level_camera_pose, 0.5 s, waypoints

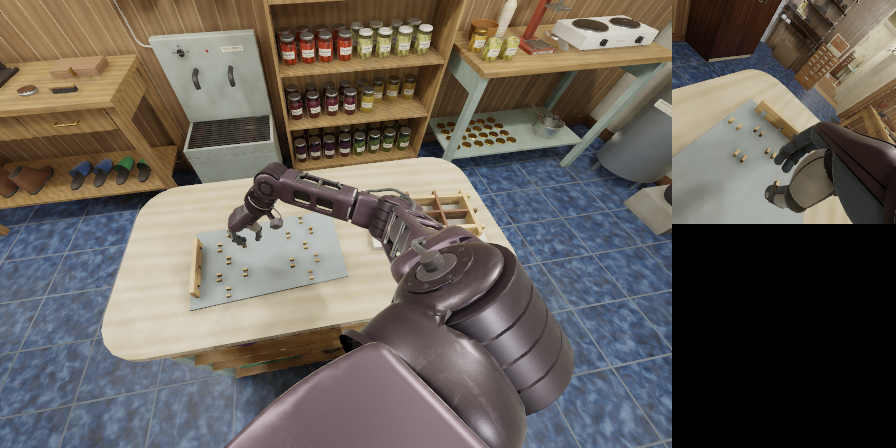R -221 570 354, 1 100 0, -98 1 -20, 23, tips 12 22 105, 20 57 105, 6 57 106, -9 34 55, -18 32 50. Base. Head -44 55. Camera 679, 0 82 58, 100 0 0
R445642338501600500402501480023t500500500i500500500m500500500r500500500l500500500 B500500500 E500500

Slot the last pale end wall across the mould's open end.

R406646331500600500403500476023
